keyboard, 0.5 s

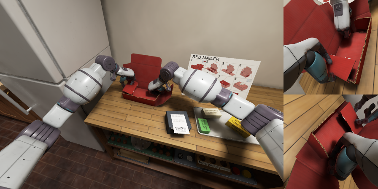R 122 569 590, 35 91 22, -91 28 30, 0, tips 23 44 133, 28 65 134, 9 55 78. L -96 509 634, -2 98 19, -87 7 -48, 23, tips 17 -23 154, 24 -78 151, 9 -55 85. Base. Head -2 44. Camera 595, 0 70 72, 100 0 0

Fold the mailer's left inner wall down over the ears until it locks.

L> a1 f3 k1 e14 j2 x23 thumb 1 -2 -1 index 1 2 -1 middle 0 -1 -4
